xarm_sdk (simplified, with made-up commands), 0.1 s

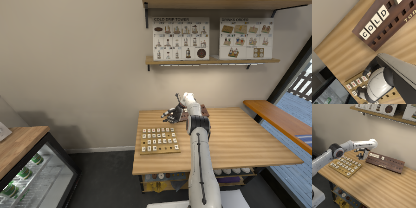R 772 24 127, -21 92 -33, 17 -30 -94, 27, tips 21 33 176, 21 100 178, 9 62 105, -14 57 93, -30 56 85. Base. Camera 31 149 805, 82 -6 -57, -7 -100 0
arm.set_servo_cartesian([771.7, 24.1, 127.2, -109.5, -5.4, 14.6])
arm.set_gripper_position(167)
arm.move_thumb(21.4, 33.1, 176.0)
arm.move_index(21.4, 100.4, 177.8)
arm.move_middle(9.2, 61.8, 105.3)
arm.move_ring(-14.2, 57.5, 93.4)
arm.move_little(-30.4, 55.7, 84.6)
base.move(0.0, 0.0, 0.0)

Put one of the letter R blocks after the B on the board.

arm.set_servo_cartesian([751.7, 41.5, 117.7, -113.7, 11.6, 4.7])
arm.move_thumb(21.5, 32.9, 176.0)
arm.move_index(21.2, 99.2, 177.7)
arm.move_middle(8.9, 61.7, 104.9)
arm.move_ring(-14.1, 57.6, 93.0)
arm.move_little(-30.1, 55.7, 84.7)
base.move(0.1, 0.0, 0.0)
